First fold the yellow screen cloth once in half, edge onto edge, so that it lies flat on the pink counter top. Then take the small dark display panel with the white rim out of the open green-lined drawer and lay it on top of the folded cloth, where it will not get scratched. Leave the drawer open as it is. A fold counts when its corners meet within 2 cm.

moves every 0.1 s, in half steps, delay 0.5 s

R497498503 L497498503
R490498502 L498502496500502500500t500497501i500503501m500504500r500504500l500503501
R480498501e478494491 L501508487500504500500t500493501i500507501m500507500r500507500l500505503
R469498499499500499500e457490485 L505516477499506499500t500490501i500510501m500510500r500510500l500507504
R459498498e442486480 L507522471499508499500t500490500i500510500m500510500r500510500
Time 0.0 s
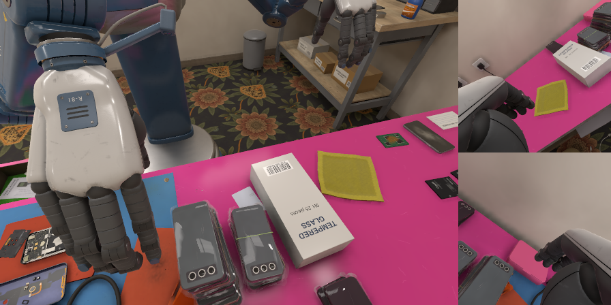C548 R465577294501600500527500404136t521485675i530648677m506649678r482650673l460647646e372579363 L575577423500600500473500596136t521515675i530352677m506351678r482350673l460353646e551583537

R449496500499500499500e432482479 L510528466497512500500t500490500i500509500m500511500r500510500l501505503
R442496499e434488486 L512532460497514500500t500490500i500509500m500511500r500510500l501506503
R435496498499500499500e441500500 L513538453497514500500t500490500i500510500m500511500r500511500l500508503
R431498499499500499500e444508508 L514542448496514499500t500489500i500510500m500510500r500511500l500509503
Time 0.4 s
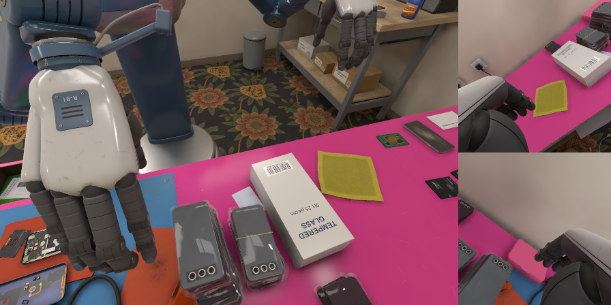C548 R463577294500600500527500404136t521485675i530648677m506649678r482650673l460647646e370579363 L575578421500600500475500597131t521510677i530358678m506357678r482356673l460357648e552583537

R426498498 L514544448496516499500t500489500i500511500m500510500r500511500l500507502
R425500499500500500500 L514544448496516499500t500489500i500511500m500510500r500510500l500508501
R426498498497500500500 L514544445496518499500t500501500i500499500m500501500r500505500l500508501
R426498498 L516546447494518500500t500490500i500504500m500503500r500505500l500509500
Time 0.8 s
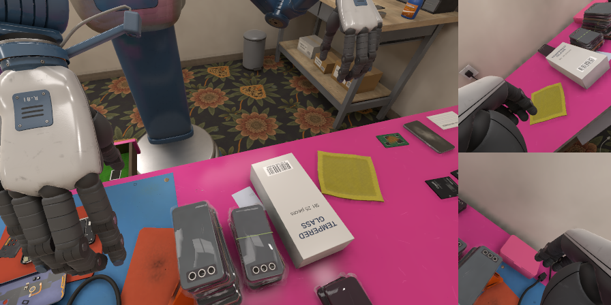C548 R452577293501600498527498404136t521484675i530648677m506649678r482650673l460647646e356576359 L578585412500600500484500599105t522497677i530371678m506371678r482369673l461365652e554583534

R426498498 L516546447493520499500t499500500i500502500r500501500l500502500
R423498498499500499500 L514548448493522499500t500496500i500504500m500505500r500503500l500502500
R426498498 L515546451496520499500t500497500i500502500m500501500l500502500
R426498498497500500500 L513546453496514499500t501481498i500509499m500504499
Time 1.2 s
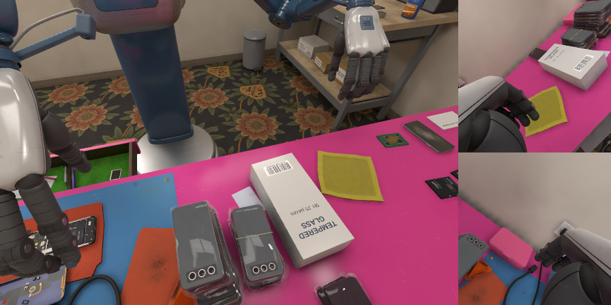C548 R437577293502600496527496404136t521484675i530648677m506649678r482650673l460647646e343578362 L582595401500600499496501600078t522483677i530384678m506384678r482383673l461377655e558582528

R431498499 L513546455496508499500t500500499i500502500m500502500
R436498499 L511548458496504499500t500504500
R442498499500500500500e453494514 L508544464i500497500
R446498500497500500500 L507540469
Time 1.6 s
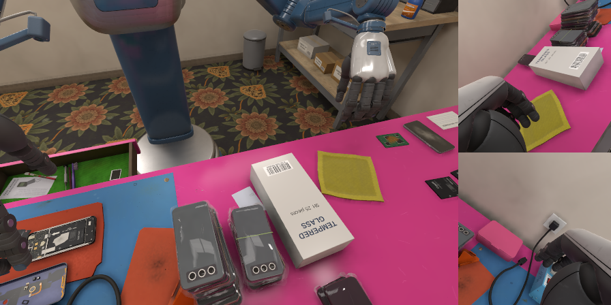C548 R422577292503600494527493404136t521484675i530648677m506649678r482650673l460647646e329580366 L585606389499600497512503599074t521481677i530386678m506386678r482386673l461382655e561581521

R452498500 L506534476
R457498499 L505530480
R465500500 L503528484
R470500500499500499500 L502522486
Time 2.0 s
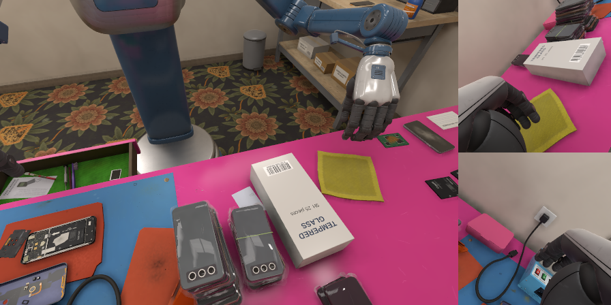C548 R408576291503600492527492404136t521484675i530648677m506649678r482650673l460647646e317580370 L588617379498600496518504598068t521477676i530389678m506388678r482387673l461384655e563582512

R480498501 L500514492
hold
L499498501
hold
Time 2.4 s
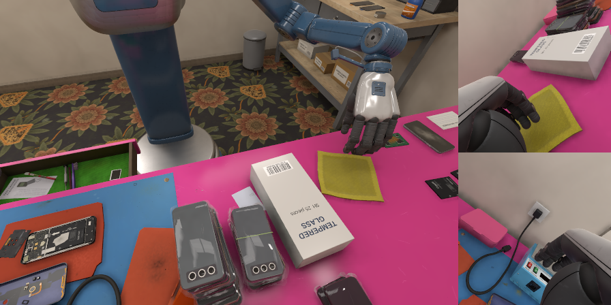C548 R398576290503600491527491404136t521484675i530648677m506649678r482650673l460647646e308579374 L590625374498600496518505598069t521478676i530388678m506388678r482387673l461384655e562585507

hold
hold
R496498502
R494498503 L496492502
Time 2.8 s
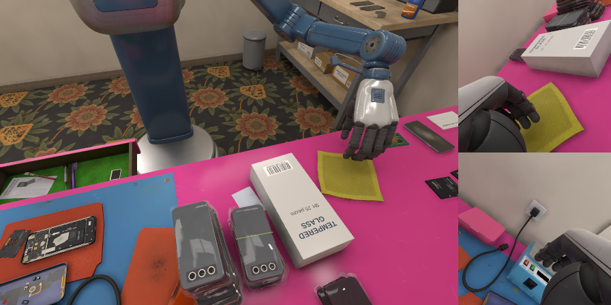C548 R395576290503599490527490404136t521484675i530648677m506649678r482650673l460647646e304579376 L591628372499600495518505598069t521478676i530388678m506388678r482387673l461384655e561586505

R494498503
L497494503
hold
hold
Lt500498500i500501500m500501500r500501500l500502500
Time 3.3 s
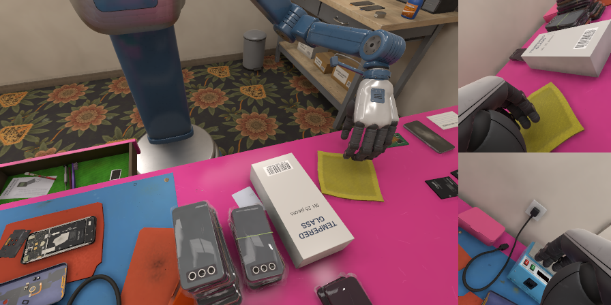C548 R395576290503599490527490404136t521484675i530648677m506649678r482650673l460647646e304579376 L591628372499600495518505598069t521478676i530388678m506388678r482387673l461384655e561586505

L497502500t500495500i500505500m500505500r500505500l500505500
L497506500t500492500i500508500m500508500r500508500l500508500
L497508500t500490500i500510500m500510500r500510500l500510500
L497506500t500490500i500510500m500511500r500511500l500511500
L497506500t500491500i500510500m500506500r500510500l500505500
L497506500t500498500i500505500m500505500r500505500l500505500
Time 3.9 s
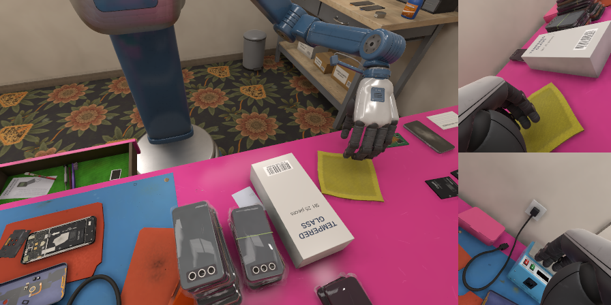C548 R395577290503599490527490404136t521484675i530648677m506649678r482650673l460647646e304579376 L591627372499600495518505598069t521478676i530388678m506388678r482387673l461385655e561586505

L497508500t500498500i500503500m500504500r500503500l500504500
L497508500m500501500
L497506500t501488498i500507499m500502499
L497506500t500499500i500501500m500501500
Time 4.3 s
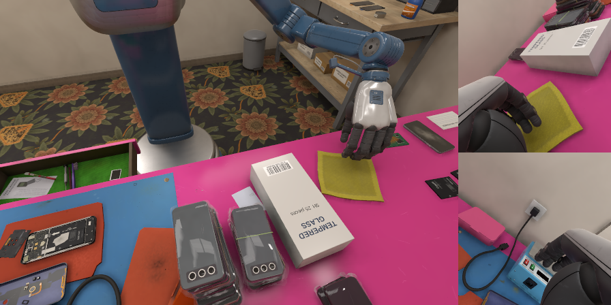C548 R395576290503599490527490404136t521484675i530648677m506649678r482650673l460647646e304579376 L590630372499600495518505598046t522467677i530400678m506400678r482399673l461397655e561587505

L497508500t500497500i500502500m500502500
L499508501t499504501i500497500m500500501
L499506501i500498500
L499508501
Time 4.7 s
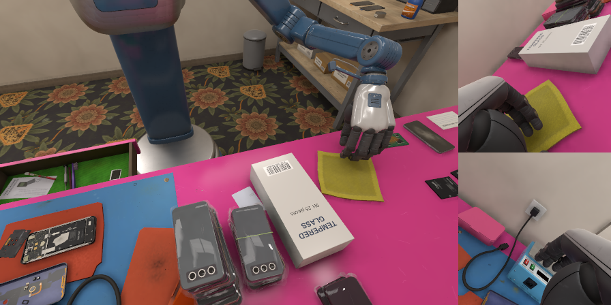C548 R395576290503599490527490404136t521484675i530648677m506649678r482650673l460647646e304579376 L590632372499600495518505598036t522463677i530406678m506406678r482405673l461403655e560588505

L499508501
L499508501
L496506502
L496508502
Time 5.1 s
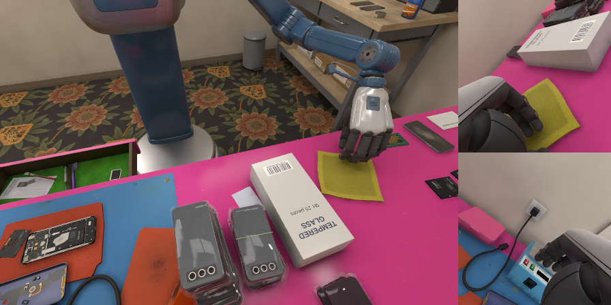C548 R395577290503599490527490404136t521484675i530648677m506649678r482650673l460647646e304579376 L590634372499600495518505598030t522459676i530408678m506407678r482405673l461403655e559588504

L499496501m500500499
L499496501
hold
hold
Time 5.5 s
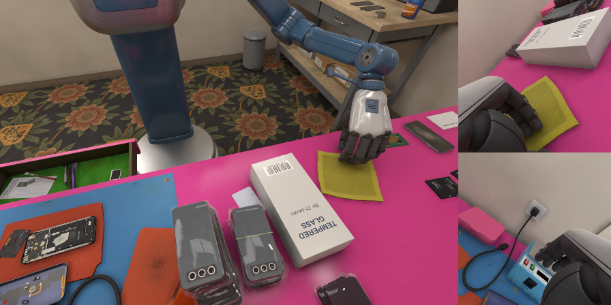C548 R395577290503599490527490404136t521484675i530648677m506649678r482650673l460647646e304579376 L590636372499600495518505598033t521460677i530407678m506406678r482405673l461403655e559589504

hold
hold
L497500500
L497504500
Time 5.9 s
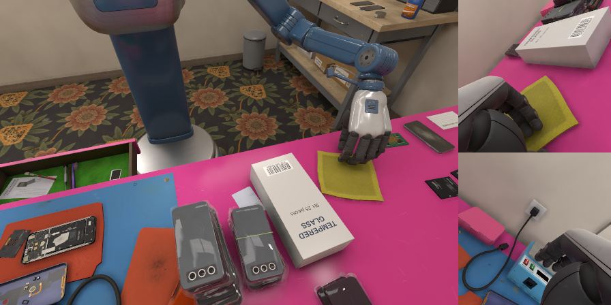C548 R395577290503599490527490404136t521484675i530648677m506649678r482650673l460647646e304579376 L590636372499600495518505598033t521461677i530407678m506406677r482406673l461403655e559589504

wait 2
Lt500497500i500502500m500502500r500503500l500504500
L497502503t500495500i500504500m500504500r500505500l500505500
Lr500505500l500505500
Lt500495500i500504500m500504500r500505500l501505500
Lt500495500i500504500m500504501r500505500l501505500
Lt500495500i500504501m500504501r500505500l500505500
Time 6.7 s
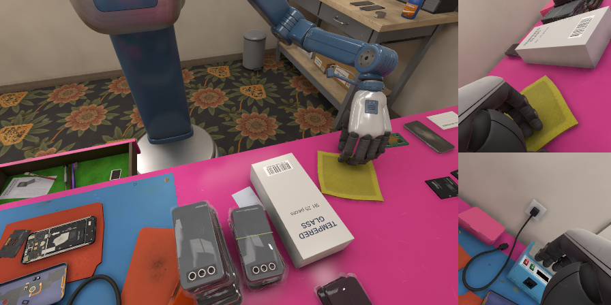C548 R395576290503599490527490404136t521484675i530648677m506649678r482650673l460647646e304579376 L590637372499600495518505598033t521461677i530407678m506407677r482406673l461403655e559589504

Lt500494500i500504500m500505500r500505500l500505500
Lt500494500i500506500m500505500r500505500l500505500
L499504501t500494500i500506500m500505500r500505500l500505500
Lt500494500i500506500m500505500r500505500l500505500
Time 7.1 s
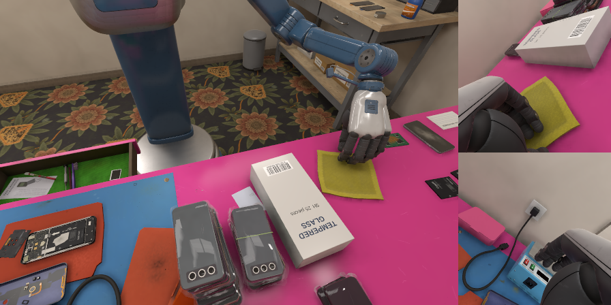C548 R395577290503599490527490404136t521484675i530648677m506649678r482650673l460647646e304579376 L590637372499600495518505598024t521457677i530412678m506411677r482412673l461410655e559589504

Lt500494500i500506500m500505500r500505500l500505500
Lt500494500i500506500m500505500r500505500l500505500
Lt500493499i500506499m500505500r500505500l500505500
Lt500492499i500507499m500505500r500505500l500505500
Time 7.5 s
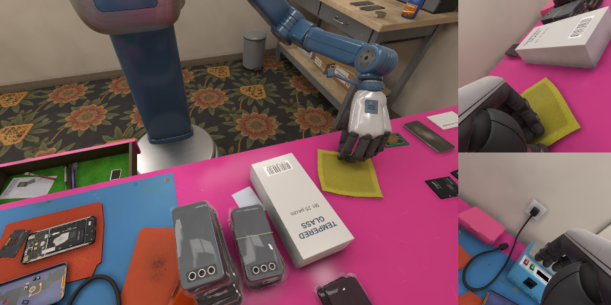C548 R395577290503599490527490404136t521484675i530648677m506649678r482650673l460647646e304579376 L590637372499600495518505598012t521451677i530418678m506417678r482419673l461417655e559589504

Lt500495499i500505499m500505500r500504500
Li500504499m500502500
L497504503t501488497i500507498m500503499
Lt501482495i499510497m500504498
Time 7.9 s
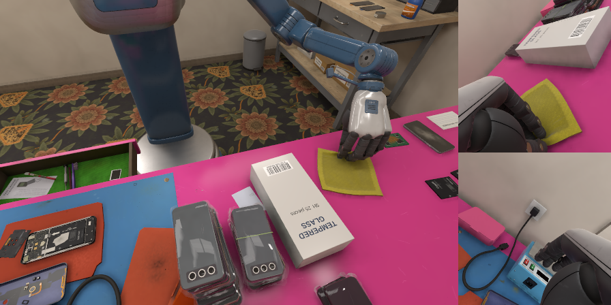C548 R395576290503599490527490404136t521484675i530648677m506649678r482650673l460647646e304579376 L590636372499600495518505598001t521446678i530424679m506424678r482425673l460423655e559589504

Lt502478493i499512496m500505497
Li499513495m500506497
Lt502478493
hold
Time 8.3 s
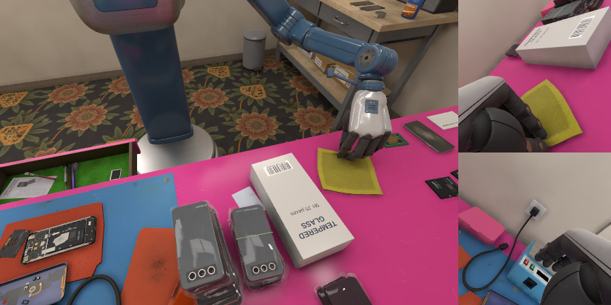C548 R395577290503599490527490404136t521484675i530648677m506649678r482650673l460647646e304579376 L590636371499600495518505598000t521446678i530425679m506427679r482430673l460427655e559589504

hold
L497494500500494500500
L497482497500490500500
L497470494
L497464489t502479493
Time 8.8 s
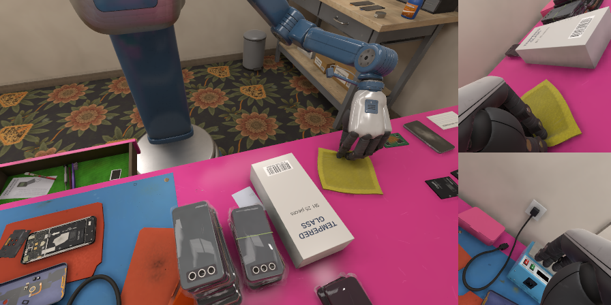C548 R395576290503599490527490404136t521484675i530648677m506649678r482650673l460647646e304579376 L590636372499600495518505598000t521444678i531426679m505428678r482430673l460427655e559589504

L496462483
L495464479
L494470473
L494476468
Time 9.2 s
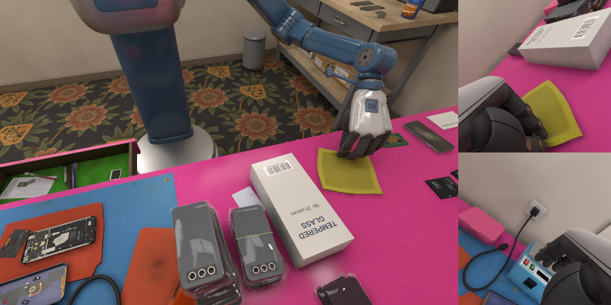C548 R395577290503599490527490404136t521484675i530648677m506649678r482650673l460647646e304579376 L590635371499600495514505599000t521444678i532426679m505428678r482430673l460427655e559589505

L493484464
L493490464
L491496462
L493502464
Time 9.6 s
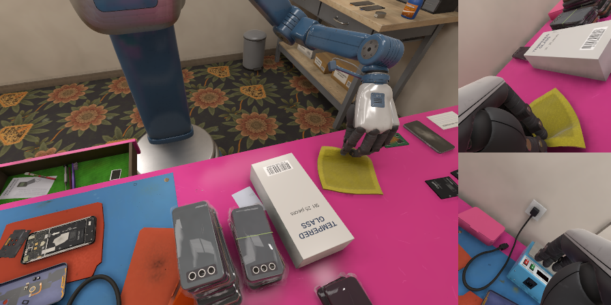C548 R395576290503599490527490404136t521484675i530648677m506649678r482650673l460647646e304579376 L590628368499600495513505599000t521444678i532426679m505428678r482430673l460427655e561587502

L493508464
L493512464
L491514468
L493516472
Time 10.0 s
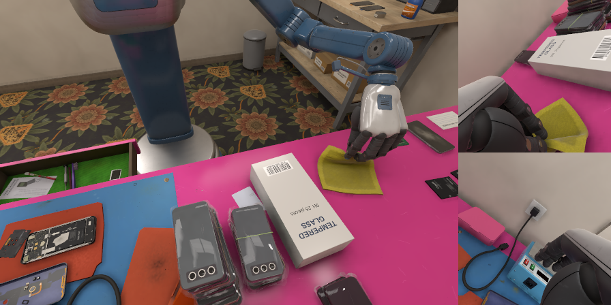C548 R395577290503599490527490404136t521484675i530648677m506649678r482650673l460647646e304579376 L589625360499600495513505599000t521444678i532426679m505428678r482430673l460427655e562587494

L495518476
L495520482
L497516489
L497510494
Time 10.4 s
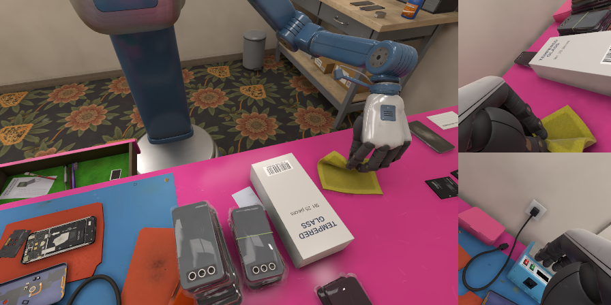C548 R395576290503599490527490404136t521484675i530648677m506649678r482650673l460647646e304579376 L588627353499600495513505599000t521444678i532426679m505428678r482430673l460427655e561588486

hold
hold
L499498501
hold
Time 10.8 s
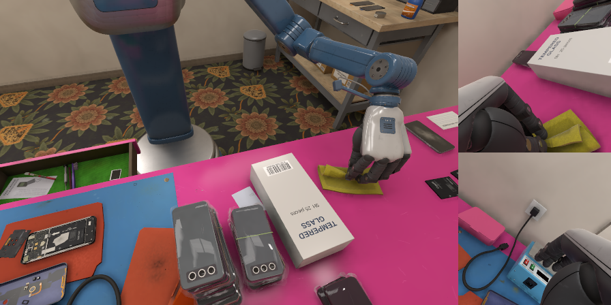C548 R395577290503599490527490404136t521484675i530648677m506649678r482650673l460647646e304579376 L587632346499600495513505599000t521444678i532426679m505428678r482430673l460427655e560589480

hold
hold
Lt502480493i497511496m501504498
Lt501490496i498502499m500496500r499492501l499492501
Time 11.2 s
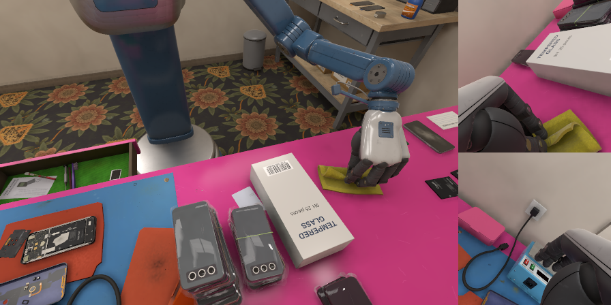C548 R395576290503599490527490404136t521484675i530648677m506649678r482650673l460647646e304579376 L587633345499600495513505599000t521444678i532426679m505427678r482430673l460427655e559590480

Lt501510499i499484502m500482501r499482501l498480501
Lt501524499i500476499m500475501r500476500l498473500
Lt500529500i500475498m500482499r501475500l501481499
Lt499518500i500485498m500487499r501485499l501488499
Lr500493499l502493500
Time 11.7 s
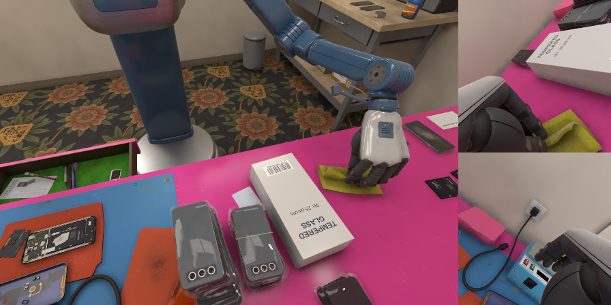C548 R395577290503599490527490404136t521484675i530648677m506649678r482650673l460647646e304579376 L587634345499600495513505599000t521443678i530426679m506427678r482430673l460427655e559590480

Lt500501500i500499500
Ll501498500
hold
hold
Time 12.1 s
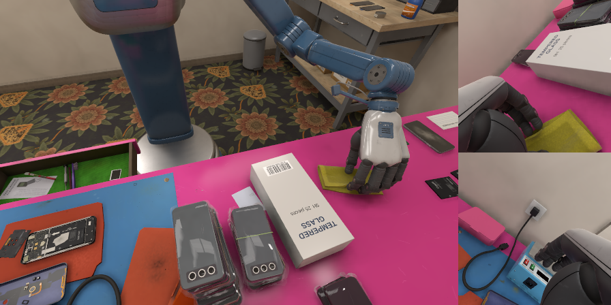C548 R395577290503599490527490404136t521484675i530648677m506649678r482650673l460647646e304579376 L587634345499600495513505599043t521466677i530401678m505403678r482401674l459400655e559590480

L497496503
hold
L499494501
L500492503
L499492504
L499492507
L499494507
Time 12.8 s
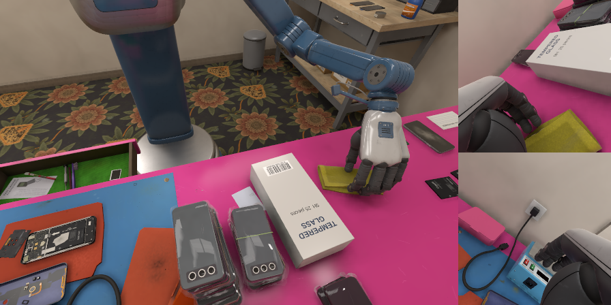C548 R395577290503599490527490404136t521484675i530648677m506649678r482650673l460647646e304579376 L587634345499600495513505599051t521469677i530398678m505398678r482397672l461394655e559590480

L499496507
L499500507
L499500507
L499500504
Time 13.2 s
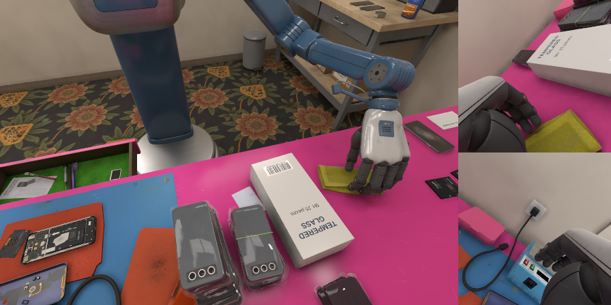C548 R395577290503599490527490404136t521484675i530648677m506649678r482650673l460647646e304579376 L587633345499600495513505599051t521469677i530398678m505398678r482397672l461394655e559590480

L497500500
L497500492500498500500
L496498483
L496496475499498499500
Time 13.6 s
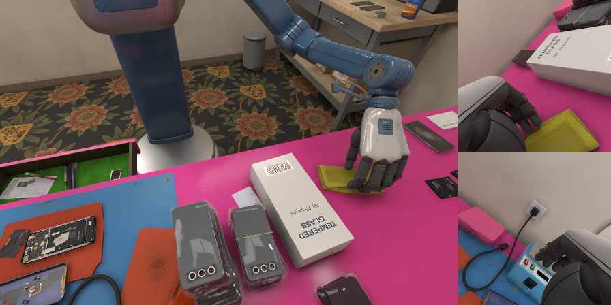C548 R395577290503599490527490404136t521484675i530648677m506649678r482650673l460647646e304579376 L587633347499600495513505599051t521469677i530398678m505398678r482397672l461394655e559590481

L493494469496498499500
L493492466492500500500
L493490466489500501500
L493486466486500501500
